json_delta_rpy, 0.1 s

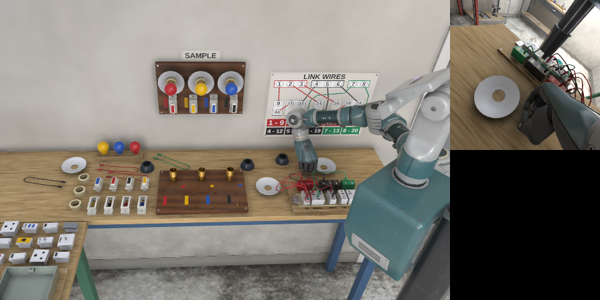R 521 -294 859, 5 -16 -99, -93 35 -11, 0, tips 18 37 105, 19 56 106, 6 44 73, -10 40 66, -21 39 59. Base. Camera -187 760 1916, 59 -51 -63, -63 -78 3

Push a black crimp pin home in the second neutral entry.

{"arm": {"position": {"x": 0.8, "y": 0.6, "z": -3.8}, "rotation": {"roll": 0.4, "pitch": -0.5, "yaw": -0.1}, "thumb": {"thumb_x": 0.0, "thumb_y": -2.2, "thumb_z": 2.2}, "index": {"index_x": -0.1, "index_y": 1.6, "index_z": 2.1}, "middle": {"middle_x": 0.0, "middle_y": 0.2, "middle_z": 1.0}, "ring": {"ring_x": 0.0, "ring_y": 0.2, "ring_z": 1.0}, "little": {"little_x": 0.6, "little_y": 0.1, "little_z": 1.0}}}
